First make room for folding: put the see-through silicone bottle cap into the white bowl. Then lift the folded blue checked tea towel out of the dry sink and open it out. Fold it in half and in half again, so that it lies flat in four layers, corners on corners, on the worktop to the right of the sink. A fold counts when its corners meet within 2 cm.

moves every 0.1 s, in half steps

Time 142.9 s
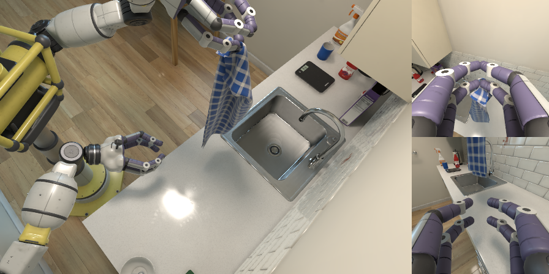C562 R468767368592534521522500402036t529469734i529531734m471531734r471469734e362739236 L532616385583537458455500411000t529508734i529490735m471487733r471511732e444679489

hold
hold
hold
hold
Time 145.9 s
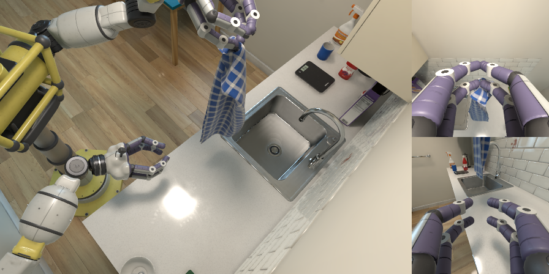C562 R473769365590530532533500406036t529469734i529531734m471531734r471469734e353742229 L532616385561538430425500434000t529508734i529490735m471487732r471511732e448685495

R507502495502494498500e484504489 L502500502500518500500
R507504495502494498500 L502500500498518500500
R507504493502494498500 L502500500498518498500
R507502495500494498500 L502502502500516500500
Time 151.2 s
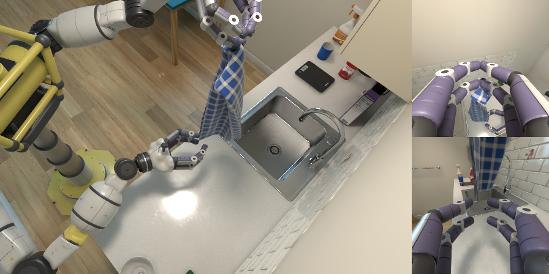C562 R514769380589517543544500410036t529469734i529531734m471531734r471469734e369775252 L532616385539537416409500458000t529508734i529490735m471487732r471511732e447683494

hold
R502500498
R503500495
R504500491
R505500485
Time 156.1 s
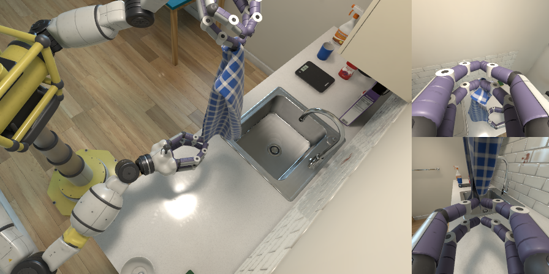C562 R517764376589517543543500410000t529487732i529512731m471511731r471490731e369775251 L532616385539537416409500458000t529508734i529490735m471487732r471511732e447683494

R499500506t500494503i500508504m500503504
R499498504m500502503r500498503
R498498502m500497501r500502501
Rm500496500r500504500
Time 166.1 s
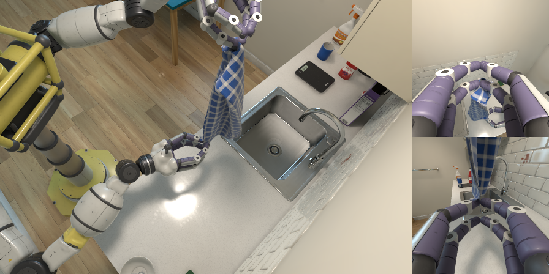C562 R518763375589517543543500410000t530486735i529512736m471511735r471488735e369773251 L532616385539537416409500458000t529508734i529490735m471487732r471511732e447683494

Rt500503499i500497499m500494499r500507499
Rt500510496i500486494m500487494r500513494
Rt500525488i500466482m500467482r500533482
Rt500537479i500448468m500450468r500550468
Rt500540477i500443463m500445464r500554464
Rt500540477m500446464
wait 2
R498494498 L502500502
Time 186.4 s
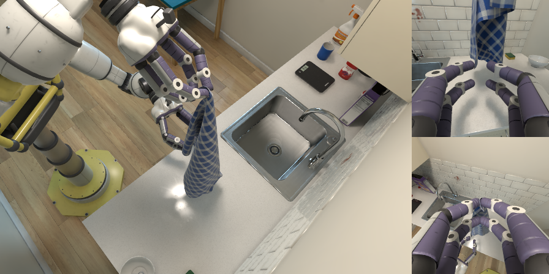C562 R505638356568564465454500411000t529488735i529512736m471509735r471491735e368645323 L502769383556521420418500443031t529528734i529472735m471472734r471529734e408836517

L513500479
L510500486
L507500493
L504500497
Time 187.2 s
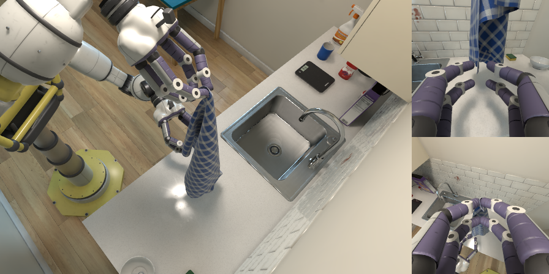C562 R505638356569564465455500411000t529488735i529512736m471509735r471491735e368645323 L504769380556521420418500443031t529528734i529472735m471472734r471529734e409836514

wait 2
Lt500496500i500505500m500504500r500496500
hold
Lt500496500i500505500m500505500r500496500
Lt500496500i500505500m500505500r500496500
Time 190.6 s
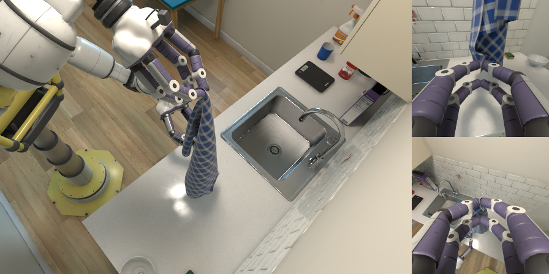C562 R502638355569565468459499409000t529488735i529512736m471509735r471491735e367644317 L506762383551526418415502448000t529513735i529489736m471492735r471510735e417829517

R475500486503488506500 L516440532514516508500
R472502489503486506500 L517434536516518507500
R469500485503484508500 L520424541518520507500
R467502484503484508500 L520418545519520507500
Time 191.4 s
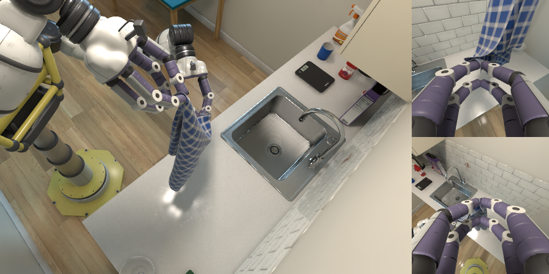C562 R488639350569571486481499402000t529488735i529512736m471509735r471491735e360645295 L512732400523551417403503475000t529513735i529489736m471492735r471510735e446786524

R456510483502482510500 L517426540521520504500
R450514483500482510500 L515432538521520502500
R446518481500482512500 L512440534522518500500
R442518482499480514500 L510448533522518498500e524390498
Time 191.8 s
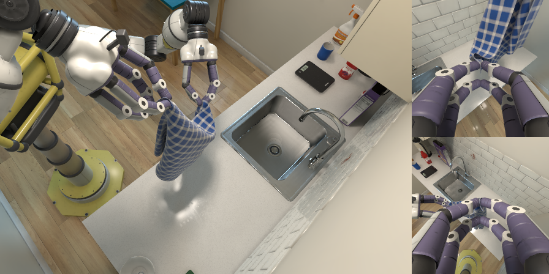C562 R477642347566575494494497400000t529488735i529512736m471509735r471491735e357647283 L515718409509563423400504491000t529513735i529489736m471492735r471510735e454763521

R436524483497480517500 L508454531522520496500e518386509
R430528484497480517500 L508458531523520494500e510388512
R424532483495480517500 L506462532523520494500e505388515
R421536480493478518500 L501466528523520492500e502392510
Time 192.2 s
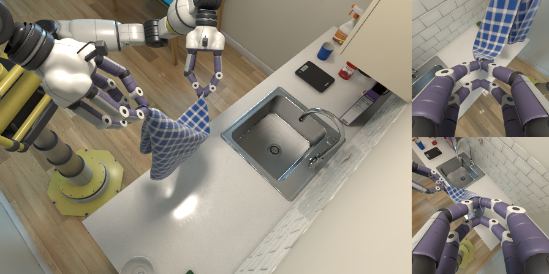C562 R462648343560580500509493401000t529488735i529512736m471509735r471491735e352651272 L515711416500575434401507508000t530513735i529489736m471492735r471510735e457739523

R422536482493478519500 L501468528523520492500e496402503
R422536483494478521500e477510463 L501468526521520490500e494404499
R422538483494478521500e462496468 L501472526523520490500e491408496
R422534483493480519500e460494469 L499470527523520490500e488410492
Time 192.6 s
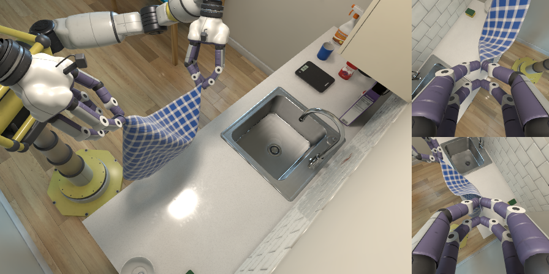C562 R445656340550586505526490404000t529488735i529512736m471509735r471491735e345653261 L515705422495584447404510526000t530513735i529489736m471492735r471510735e456719522

R424536483493480519500e467498473 L496472523521520490500e486416490
R430540484491480520500e463494476 L500476520520518488500e484422491
R437544487491482520500e472496481 L499482518520518488500e486434488
R437546489489482520500e471494483 L497482517520518488500e482434493
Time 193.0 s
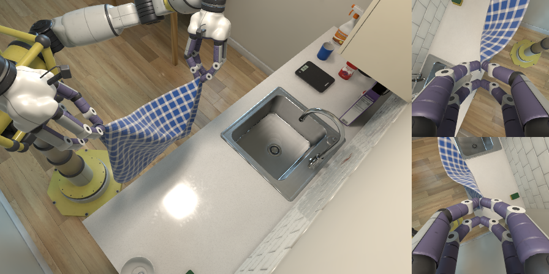C562 R430666337540591505540488409000t529488735i529512736m471509735r471491735e337653255 L515701427494591460410512542000t530513735i529489736m471492735r471510735e453702520

R443550488489484518500e470490489 L494486513518516487500e482440499
R447550489489486518500e478496490 L496488511516516487500e482446503
R452554492489486518500e489500494 L494492509516516485500e483454505
R458556493487486519500e481490497 L495494507516516485500e483458509
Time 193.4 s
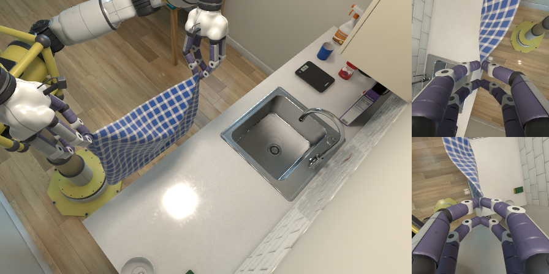C562 R419677335530595501551485415000t530488735i529512736m471509735r471491735e331652251 L514699430499596472417515554000t530513735i529489736m471492735r471510735e449691520

R458558493487486519500e486490500 L493498505514516485500e484462511
R460554493487488517500e494496499 L493496505512516486500e482462513
R462554493486488515500e484490503 L493498505512514488500e480464514
R466552494488490514500e483486505 L494500503510514488500e482464513
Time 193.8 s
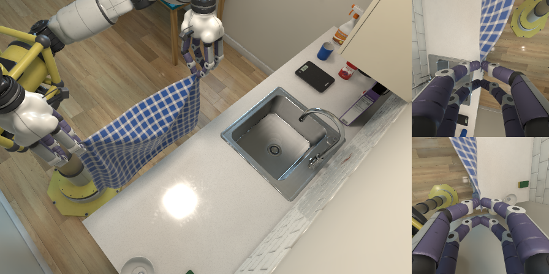C562 R410689333520598494560483422000t530488735i529512736m471509735r471491735e327650251 L513699431505598481426517565000t530513735i529489736m471492735r471510735e446683522

R469540495490492512500e492492503 L492498503508512490500e484470511
R473536497492492512500e502502500 L495496505508510490500e486476511
R481532495494492509500 L496500503507508493500e489480508
R485524497495494507500 L498498502505506495500
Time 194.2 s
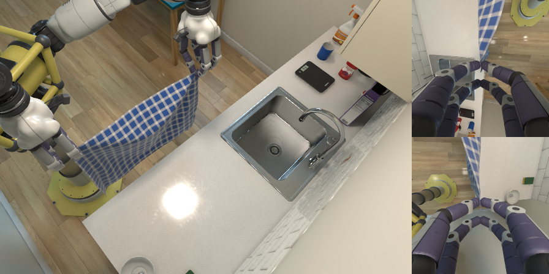C562 R405697332514598489566482427000t530488735i529512736m471509735r471491735e326650251 L512699432511598486432517571000t530513735i529489736m471492735r471510735e443678524

R487516498497496505500 L498498500504504497500e489484506
R492510499497498505500 L498500500502504498500e489482506
hold
hold
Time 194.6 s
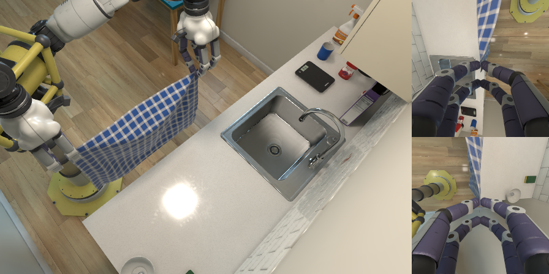C562 R403699332512598487567482428000t530488735i529512736m471509735r471491735e327650251 L512699432512598487433517573000t530513735i529489736m471492735r471510735e441675525

hold
hold
hold
hold
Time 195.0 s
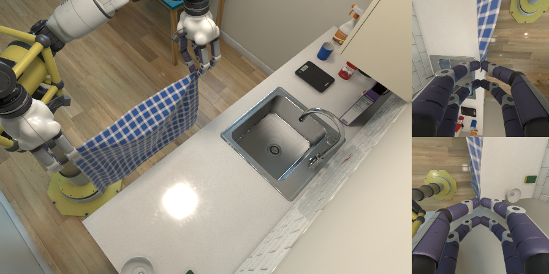C562 R403699332512598487567483428000t530488735i529512736m471509735r471491735e327650251 L512698432512598487433518572000t530513735i529489736m471492735r471510735e441675525

L500500500
hold
hold
hold
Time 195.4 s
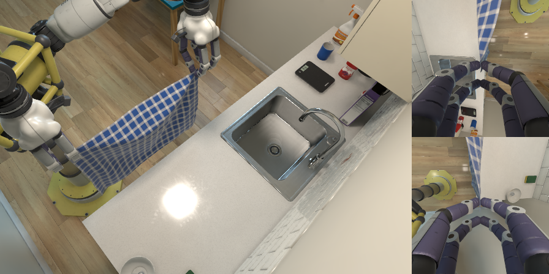C562 R403699332512598487567483428000t530488735i529512736m471509735r471491735e327650251 L512698432512598487433518572000t530513735i529489736m471492735r471510735e441675525

hold
hold
hold
hold
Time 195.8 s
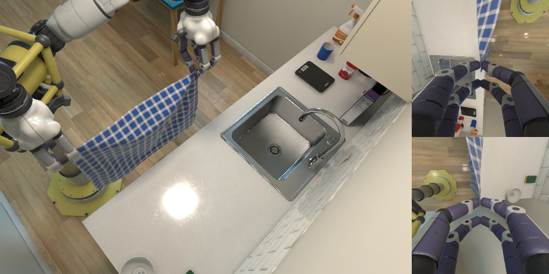C562 R403699332512598487567483428000t530488735i529512736m471509735r471491735e327650251 L512698432512598487433518572000t530513735i529489736m471492735r471510735e441675525

hold
hold
hold
hold
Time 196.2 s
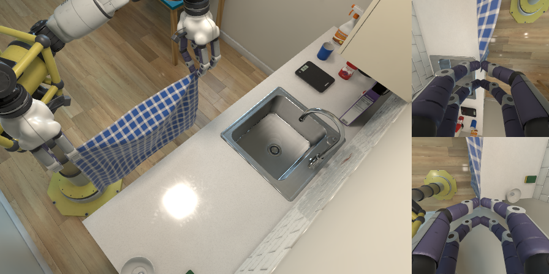C562 R403699332512598487567483428000t530488735i529512736m471509735r471491735e327650251 L512698432512598487433518572000t530513735i529489736m471492735r471510735e441675525

hold
hold
hold
R500504500 L500504500
R500508500 L500508500e493492507
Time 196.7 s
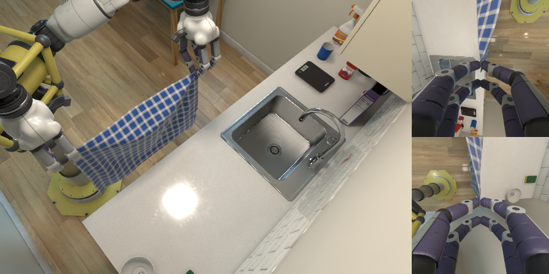C562 R403699332512598487567483428000t530488735i529512736m471509735r471491735e327650251 L512699432512598487433518572000t530513735i529489736m471492735r471510735e441675525

R500514500 L502514500e492488510
R498520498 L502518502e494492513
R500526498 L502524502e499504514
R501532496 L504532501
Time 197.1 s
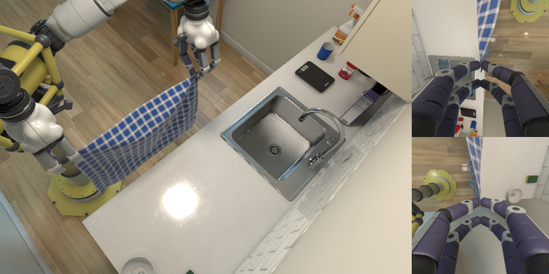C562 R403704332512598487567482428000t530488735i529512736m471509735r471491735e328652250 L512703432512598487433517573000t530513735i529489736m471492735r471510735e440674527

R501536496 L505538503
R499540496 L504540501
R497542496e500514486 L504540501
R497542496e498512486 L504542501
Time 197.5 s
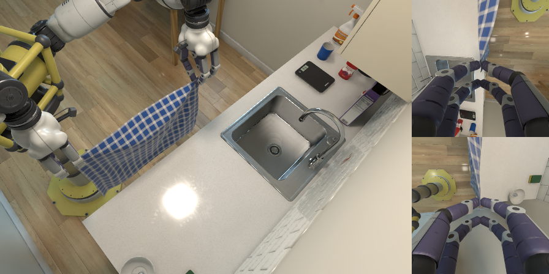C562 R403712331512598487567482428000t530488735i529512736m471509735r471491735e328655247 L513712433512598487433518572000t530513735i529489736m471492735r471510735e441678531

R499538496 L504540501
R502534498502500500500 L504534501
R500526498 L504528499
R498522498 L502522500
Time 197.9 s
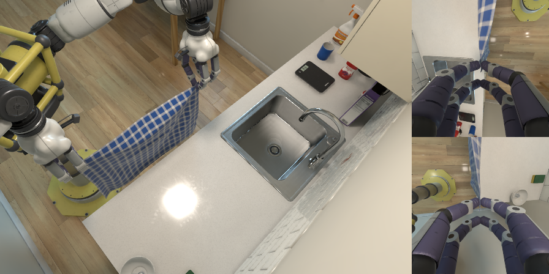C562 R403719330512598487567483428000t530488735i529512736m471509735r471491735e328658244 L514719433512598487433518572000t530513735i529489736m471492735r471510735e443682533

R500516498 L500516502
R500510500 L500508502
R500504500 L500504500
hold
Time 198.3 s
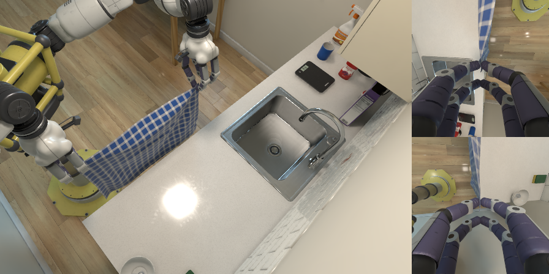C562 R403721330512599488567483428000t530488735i529512736m471509735r471491735e329659243 L514721433512598487433518572000t530513735i529489736m471492735r471510735e443683534

L500500500
hold
hold
hold
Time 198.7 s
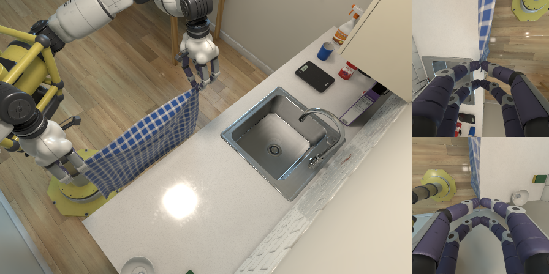C562 R403721330512599488567483427000t530488735i529512736m471509735r471491735e329659243 L514721433512598487433518572000t530513735i529489736m471492735r471510735e443683534

hold
hold
hold
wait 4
R503504495 L503504495e498494498
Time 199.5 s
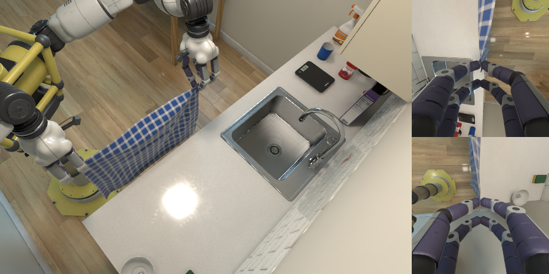C562 R403721330512599488567483428000t530488735i529512736m471509735r471491735e329659243 L514721433512598487433518572000t530513735i529489736m471492735r471510735e443683534

R508508490498500498500 L508508490500500498500
R517514481 L517514483498500498500
R524520475497500496500e499510492 L524520475497500496500
R531528466497500496500e498514488 L533528468495500497500
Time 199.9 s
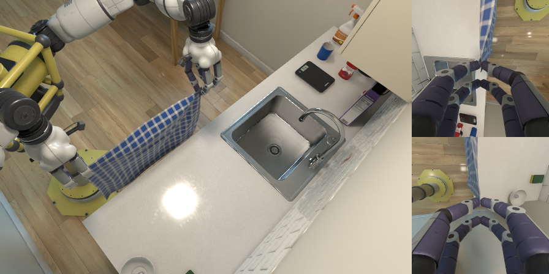C562 R407725326513598486566481428000t530488735i529512736m471509735r471491735e329661242 L518724429513598486433519572000t530513735i529489736m471492735r471510735e444684532

R535534459495500495500e500518486 L537534459495500495500
R542538452495500495500e501524482 L545538453495500493500
R547544447493500493500 L550542448495500493500
R549544445493498493500 L551546446493500493500
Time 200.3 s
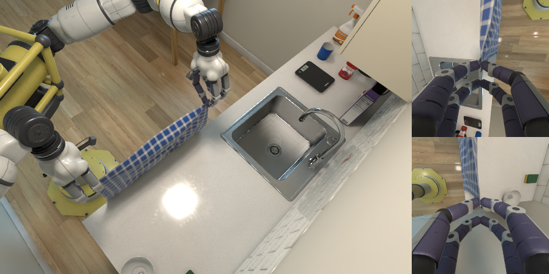C562 R416733315516597482566476429000t530488735i529512736m471509735r471491735e330665239 L528733418515597482434523571000t530513735i529489736m471492735r471510735e447688524

R547544447493498493500 L550546448492500491500
R545542447494500491500e499526482 L548544449492500491500e513522473
R546542449494500491500e497522484 L548540451492500491500e511520472
R544542450492500491500 L546540449492500491500e513526469
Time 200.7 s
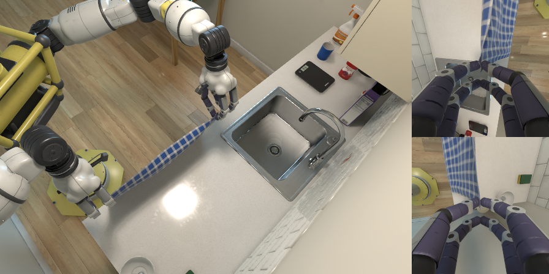C562 R426742304520596479565471430000t530488735i529512736m471509735r471491735e331671235 L538741408519596478435529570000t530512735i529489736m471492735r471510735e451693516

R546542449493500493500 L548544451492500491500e511528472
R544540451495500493500 L546544453494500491500e510524468
R543540454495500493500 L545540455494500491500e509524470
R541538454494500491500 L541536454492500491500
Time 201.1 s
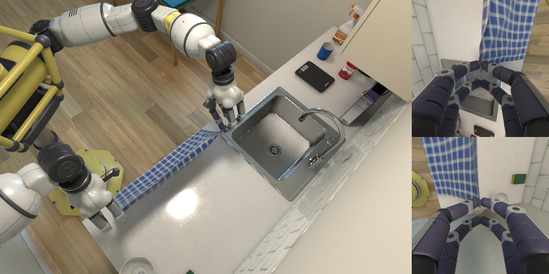C562 R435751294523594475564466431000t530488735i529512736m471509735r471491735e332676233 L547750397522594474436534569000t530512735i529489736m471492735r471510735e453698507

R541538456494498491500 L541538456492498491500
R543540456495498493500 L543542456
R541540454495500493500 L543540454495500493500
R541538456495500493500 L543540454494500491500
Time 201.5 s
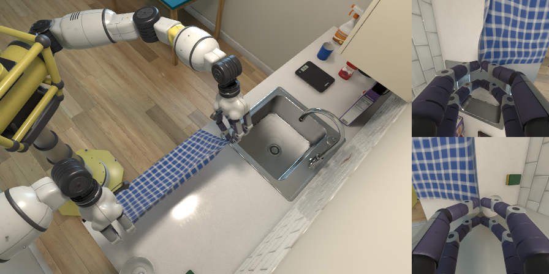C562 R444759284526592472562461432000t530488735i529512736m471509735r471491735e333682231 L557759388525592471437539568000t530512735i529489736m471492735r471510735e454704497

R541536456495500493500e503518493 L543538456494500491500
R537534459495500493500 L539534458494500491500e502520463
R534532461495500493500 L536532461495498493500e500518464
R527526469495500493500 L529526468495498493500e501516473
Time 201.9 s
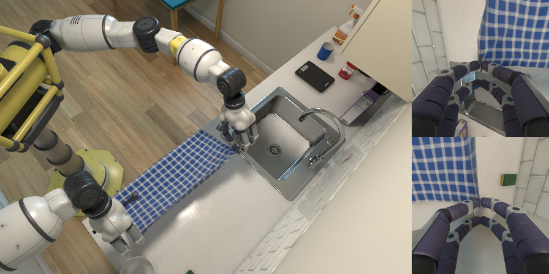C562 R452766275529590468561457433000t530488735i529512736m471509735r471491735e335685230 L564766379528590468438543566000t530512735i529489736m471492735r471510735e455709486

R522520476 L524520475
R515514483497498496500 L517514483497500494500
R510508490 L510510490
R505504495 L505504495
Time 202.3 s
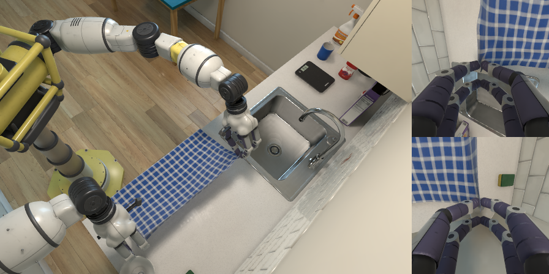C562 R455769272530590467561455434000t530488735i529512736m471509735r471491735e336688229 L567769376530589467439545566000t530512735i529489736m471492735r471510735e454712481

hold
R500500500500500498500
hold
hold
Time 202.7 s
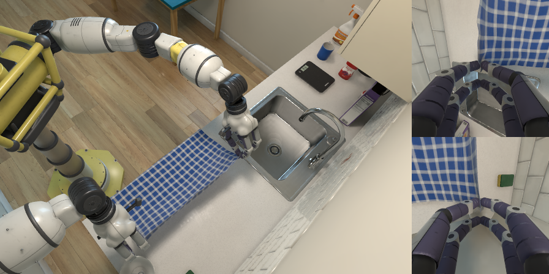C562 R455769272531589467561455434000t530488735i529512736m471509735r471491735e335688229 L568769376531589466440545565000t530512735i529489736m471492735r471510735e454712481

R500498500
hold
hold
hold
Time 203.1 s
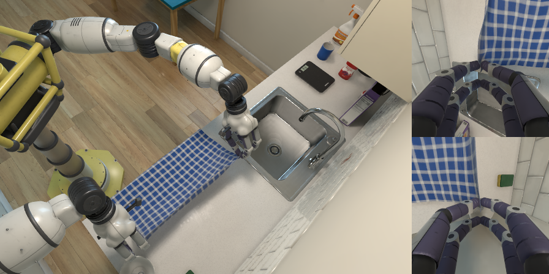C562 R455769272531589467561455434000t530488735i529512736m471509735r471491735e335688229 L568769376531589466440545565000t530512735i529489736m471492735r471510735e454712481

hold
hold
hold
hold
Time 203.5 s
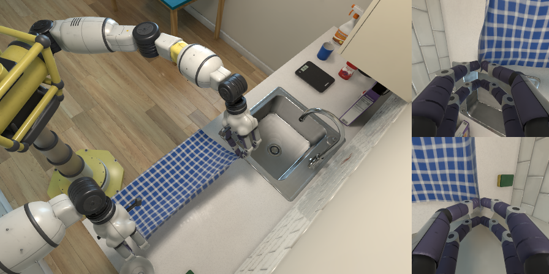C562 R455769272531589467561455434000t530488735i529512736m471509735r471491735e335688229 L568769376531589466440545565000t530512735i529489736m471492735r471510735e454712481

hold
hold
hold
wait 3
R502496498 L502496498
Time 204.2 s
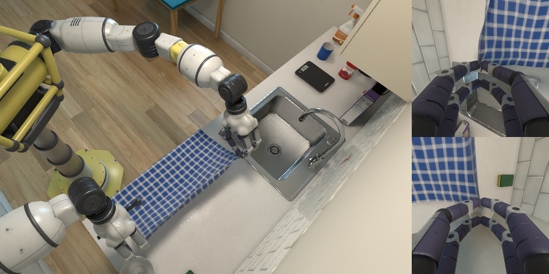C562 R455769272531589467561455434000t530488735i529512736m471509735r471491735e335688229 L568769376531589466440545565000t530512735i529489736m471492735r471510735e454712481

R503492495498500498500 L503492495500500498500
R507486493 L507486493497500496500
R510480490497500496500 L510480490
R514474485495500497500 L514474487495500497500
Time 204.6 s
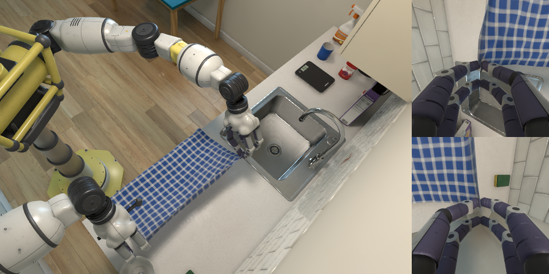C562 R457765270533588466560453435000t530488735i529512736m471509735r471491735e335687229 L569765374532588465440547565000t530512735i529489736m471492735r471510735e454711479

R513472483495500495500 L513470483495500495500
R514472485495500495500 L514472487495498495500
R510476490 L512478488
R508484490498500498500 L510484490497500496500
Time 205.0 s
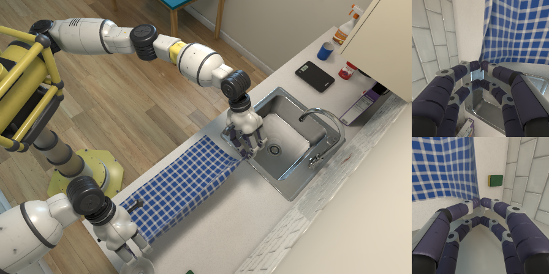C562 R460760268535587464559450436000t530488735i529512736m471509735r471491735e335685229 L572760371534586462441550563000t530512735i529489736m471492735r471510735e453710475

R507492493498500498500 L507490493
R504496497
R500496500498500498500
hold
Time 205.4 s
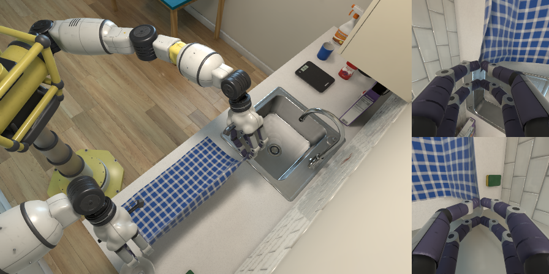C562 R460759267535586463558449437000t530488735i529512736m471509735r471491735e335685230 L573759371535586462442551563000t530512735i529489736m471492735r471510735e452710474

hold
R500500500
hold
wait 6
R495504505 L496502503
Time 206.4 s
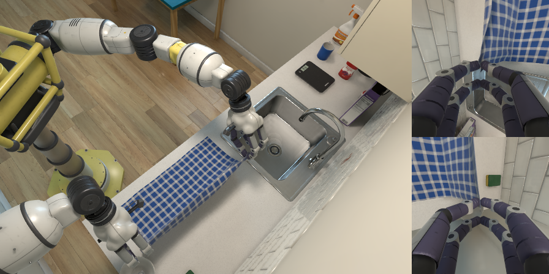C562 R460759267535586462558448437000t530488735i529512736m471509735r471491735e335685230 L573759371535586462442551563000t530512735i529489736m471492735r471510735e453710474

R490508510 L490506510
R483514517 L483512519
R476518527502500502500e498496500 L479518528
R469524534 L469526534500500502500
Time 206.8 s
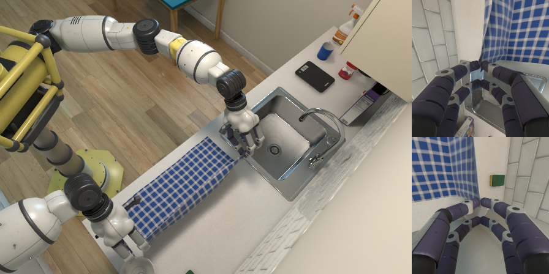C562 R456762271535586463558449437000t530488735i529512736m471509735r471491735e334685229 L569762375536586463442552563000t530512735i529489736m471492735r471510735e455710484

R466526539 L464530539e510502581
R464528537 L463530541501502504500e505502576
R464530537501500504500 L463530541e504504570
R464530539503500504500 L463530541501502506500
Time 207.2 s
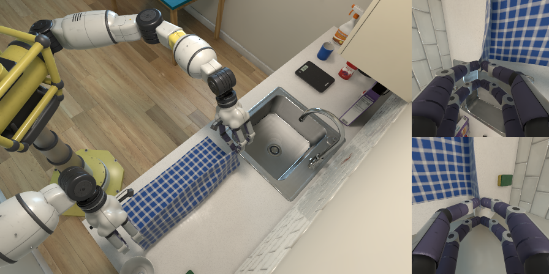C562 R449768279535586463559449437000t530488735i529512736m471509735r471491735e334685229 L561768383536586463442551563000t530512735i529489736m471492735r471510735e456711502

R464530539 L465528541
R462530539503502504500 L465530541
R464530539 L464530539501502504500
R466532539503500504500 L464534539
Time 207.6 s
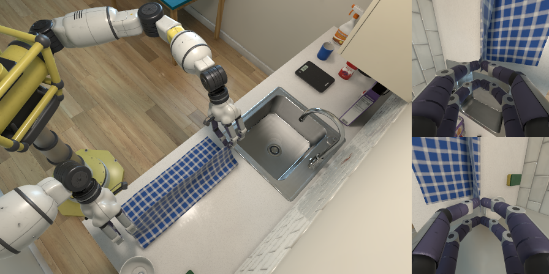C562 R441775288534587464558450436000t530488735i529512736m471509735r471491735e336686229 L553774391535586464441550563000t530512735i529489736m471492735r471510735e456713516

R468532534e509498506 L466534537e495506550
R469532532 L469532534
R469532534 L471532534
R471534532501500504500 L473536533
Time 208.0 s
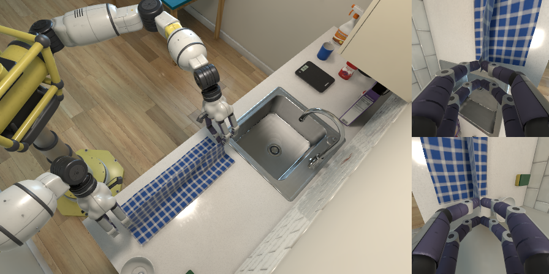C562 R434782295534587464559451436000t530488735i529512736m471509735r471491735e338687230 L547781398535587464441550564000t530512735i529489736m471492735r471510735e455715527

R474534527 L473536529
R478532524 L476530525
R480526522 L480524522
R484520515502500502500 L486520515
